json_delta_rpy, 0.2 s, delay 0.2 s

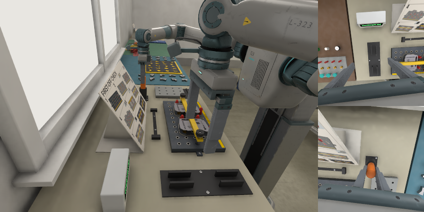R 650 -268 107, 0 0 -100, -7 -100 0, 31. L 499 384 227, 0 0 -100, 9 -100 0, 128. Base. Camera 641 722 485, -9 -87 -49, -100 7 6

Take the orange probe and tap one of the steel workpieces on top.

{"right": {"position": {"x": 0.1, "y": -0.2, "z": 4.4}, "grip": 0.17}}
